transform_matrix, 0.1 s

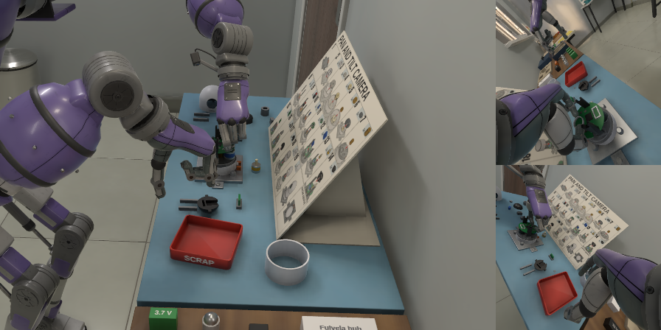R 536 -246 153, 0 0 -100, 82 57 -1, 46, tips 15 5 124, 15 88 125, 7 44 74, -10 40 66. L 553 32 64, 10 3 -99, -18 98 1, 9, tips 18 -29 107, 18 -62 108, 6 -44 63, -10 -42 56. Base. Camera 721 -887 633, -11 83 -55, 98 17 6
right matrix: -0.570 0.822 -0.004 0.536 0.822 0.570 -0.005 -0.246 -0.001 -0.006 -1.000 0.153; gripper: 0.046; thumb: 0.015 0.005 0.124; index: 0.015 0.088 0.125; middle: 0.007 0.044 0.074; ring: -0.010 0.040 0.066
left matrix: -0.980 -0.176 0.098 0.553 -0.174 0.984 0.030 0.032 -0.101 0.013 -0.995 0.064; gripper: 0.009; thumb: 0.018 -0.029 0.107; index: 0.018 -0.062 0.108; middle: 0.006 -0.044 0.063; ring: -0.010 -0.042 0.056
base: 0.000 0.000 0.000

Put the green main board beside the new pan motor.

right index: 0.015 0.089 0.125
left matrix: -0.979 -0.176 0.099 0.553 -0.174 0.984 0.030 0.032 -0.102 0.012 -0.995 0.059; gripper: 0.000; thumb: 0.019 -0.040 0.102; index: 0.020 -0.050 0.102
